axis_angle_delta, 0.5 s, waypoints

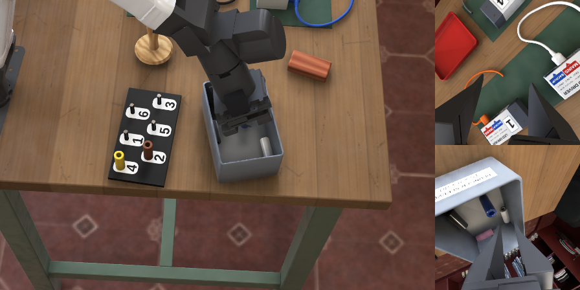R 500 -322 887, 46 -28 -84, 88 29 38, 23. L 325 302 920, 50 -8 -86, -70 -62 -34, 75. Camera 457 -899 1866, -1 47 -88, 99 12 5

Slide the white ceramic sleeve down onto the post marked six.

right position: 0.9 -1.0 -2.5; rotation: 0.22 -0.45 0.87 1.0
left position: 0.0 0.0 0.0
